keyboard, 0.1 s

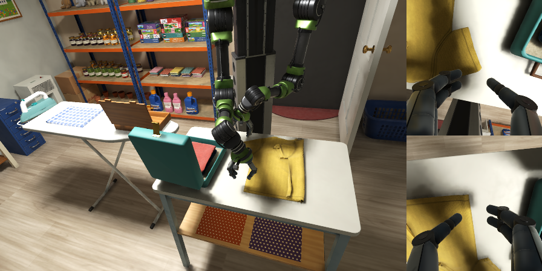R 79 771 747, -2 100 0, -94 -2 34, 44, tips 0 -31 146, 12 30 147, -12 30 146. L 120 772 1058, 2 100 -1, -98 2 20, 44, tips 0 31 145, 12 -30 147, -12 -30 147. Base. Camera 846, -7 58 81, 99 12 0

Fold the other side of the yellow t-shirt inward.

R> a1 x1 L> a1 x1 B 0 -1 0.0
